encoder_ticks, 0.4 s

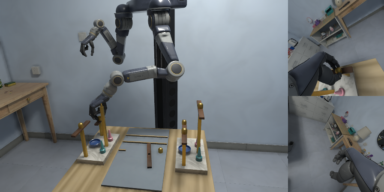R joints 86 31 -46 135 48 -113 -2, 331 -330 393, 0 0 -100, 100 0 0, 30, tips 15 24 125, 24 70 126, 7 69 125, -10 40 66, -21 39 59. L joints 73 32 -94 88 36 -49 -6, 486 202 133, 0 1 -100, -91 41 0, 15, tips 18 -31 124, 23 -62 125, 6 -59 125, -10 -40 61, -21 -40 55. Torso joints 740. Base. Camera 802 1185 605, -49 -80 -34, -84 54 -5
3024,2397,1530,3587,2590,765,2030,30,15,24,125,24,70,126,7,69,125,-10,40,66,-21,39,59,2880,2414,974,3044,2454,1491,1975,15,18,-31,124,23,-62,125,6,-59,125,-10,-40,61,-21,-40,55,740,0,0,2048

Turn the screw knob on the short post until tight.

3024,2397,1530,3589,2590,764,2030,30,15,24,125,23,70,126,6,69,125,-10,40,66,-22,39,60,2853,2485,962,3008,2631,1516,1807,1,16,-58,113,21,-47,119,5,-47,119,-9,-41,57,-21,-40,53,740,0,0,2048
